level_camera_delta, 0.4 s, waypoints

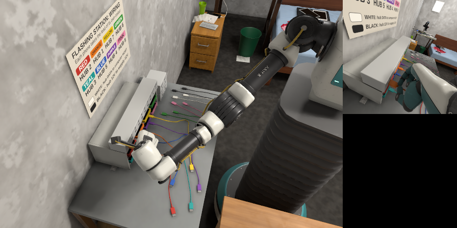R -133 823 529, -35 93 14, 24 -6 97, 0, tips 16 37 107, 19 51 109, 6 46 63, -10 44 55, -22 42 50. Base. Camera 1768, 0 76 65, 100 0 0

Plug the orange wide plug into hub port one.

R495498503500500500500t505520486i505481484m500500500r500500500l500500500 B500500500
